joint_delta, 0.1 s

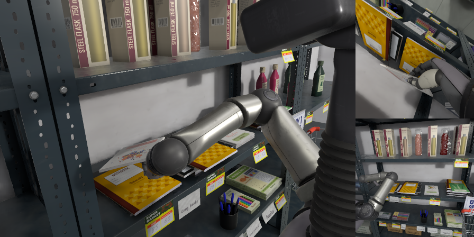R joints 128 24 79 118 68 101 109, 488 -42 160, 92 -38 10, 9 -4 -100, 5, tips 12 36 104, 17 51 105, 3 55 104, -11 57 101. Torso joints 594. Base. Camera 6 323 459, 68 -66 -32, -71 -70 -5

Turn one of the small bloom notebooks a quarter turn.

R540307430363635588681495t504520490i500488496m500497499r500499500 B500500500
